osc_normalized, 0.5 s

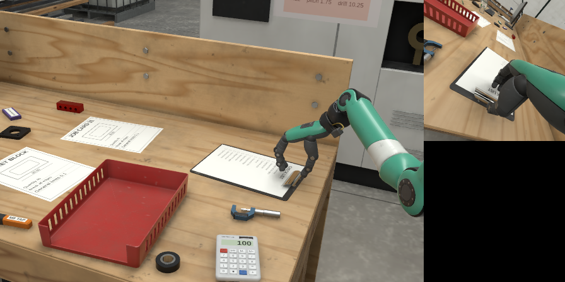R 505 -449 855, 5 0 -100, 99 -11 5, 45, tips 22 25 153, 30 91 154, 6 91 155. Camera 298 840 1555, 31 -84 -44, -93 -36 4

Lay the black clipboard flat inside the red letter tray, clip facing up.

[-0.006, -0.008, -0.029, 0.000, 0.000, 0.000, 0.22, 0.000, 0.000, 0.000, 0.000, 0.000, 0.000, 0.000, 0.000, 0.000]
